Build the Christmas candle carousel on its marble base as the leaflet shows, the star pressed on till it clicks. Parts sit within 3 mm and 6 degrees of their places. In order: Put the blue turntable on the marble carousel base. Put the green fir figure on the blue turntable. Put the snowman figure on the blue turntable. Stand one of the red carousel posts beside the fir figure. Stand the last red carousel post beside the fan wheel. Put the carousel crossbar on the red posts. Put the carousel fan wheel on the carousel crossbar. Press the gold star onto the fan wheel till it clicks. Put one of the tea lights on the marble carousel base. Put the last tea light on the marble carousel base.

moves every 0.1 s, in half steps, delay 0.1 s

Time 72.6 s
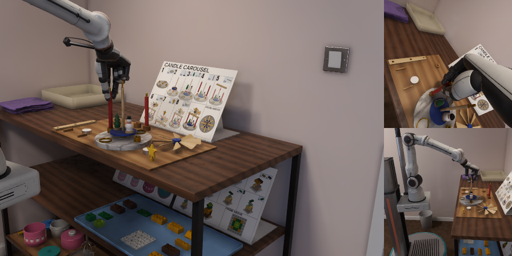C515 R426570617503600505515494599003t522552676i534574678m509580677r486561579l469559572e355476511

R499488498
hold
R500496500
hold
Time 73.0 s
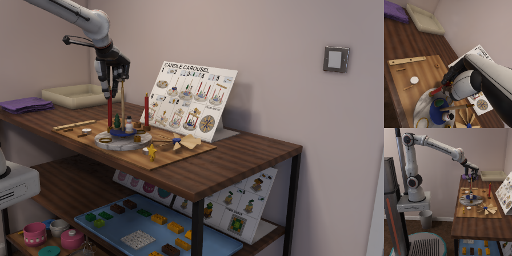C515 R426569617503600505515494599003t522552676i534574677m509580677r486561579l469559572e354476511

hold
R500500498
R500504498
R500508498
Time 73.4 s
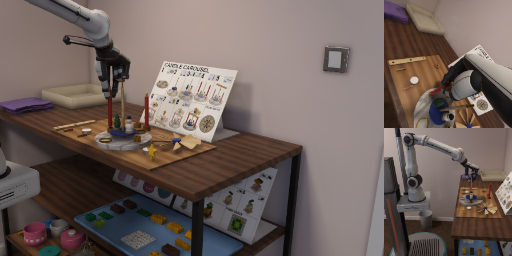C515 R426569617503600505515494599003t522552676i534574677m509580677r486561579l469559572e355476511

R500508498
R500508498
R500510498
R499510498
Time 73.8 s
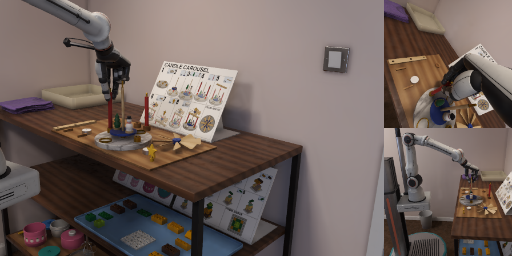C515 R426571617503600505515494599003t522553676i534574677m509580677r486561579l469559572e355476511

R499510498t501513496i498495498
R500508498
R500508498
R500508498
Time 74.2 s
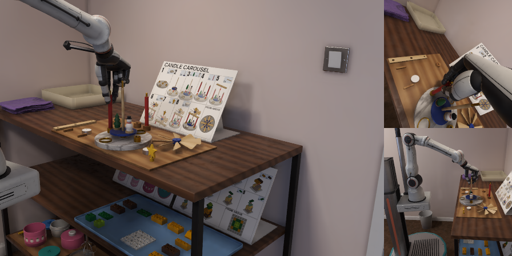C515 R426573617503600505515494599003t522553676i534575677m509580677r486561579l469559572e356476512

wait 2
Rt501512496
Rt500506498i499498499m500496498
Rt500499500i500501500m500501500
hold
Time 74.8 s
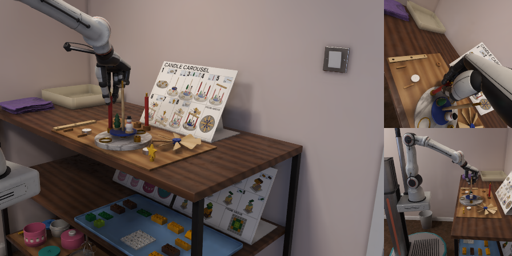C515 R426574617503600505515494599004t522552676i534575677m509580677r486561579l469559572e356476512

Rt500498500i500502500m500502500
Rt500498500i500502500m500502500
Rt500497500i500503500m500503500
Rt500491500i500513500m500509500r500499502l500500503
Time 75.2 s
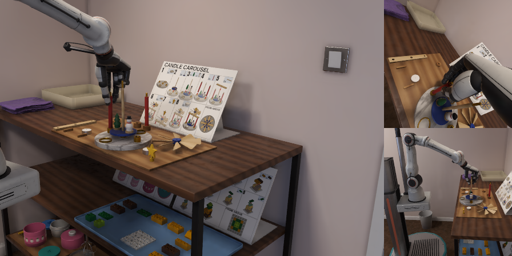C515 R426574617503600505515494599009t522550676i534577678m509583678r486561579l469559572e356476512

Ri500514500r500497509l500499505
Rr500498506l502495506
Rr500498509l501497507
Rr500499507l500500504
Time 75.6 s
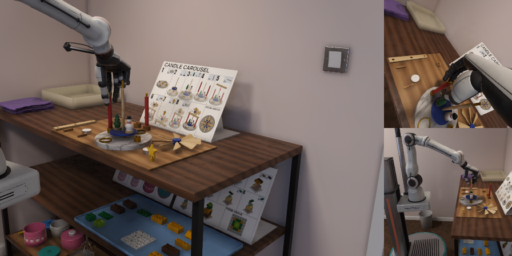C515 R426574617503600505515494599029t522541676i534591678m509591678r486559586l469557577e356476512

Rt499500500r500499506l500501504
hold
hold
R499480498r500500501l501499502
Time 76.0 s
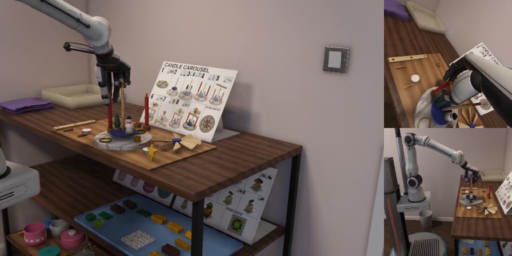C515 R426574617503600505515494599030t521541676i534592678m509592678r486557593l469556583e356476512

R499460498
R499444498
R499442498
R506450501498502500500
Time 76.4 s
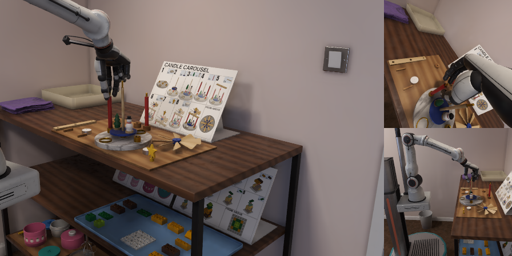C515 R426567616503600506515494599030t521541676i534592678m509592678r486557594l470555584e354476510

R518466510498504500500
R538484529500506502500
R557496546500510502500
R571504558498514501500
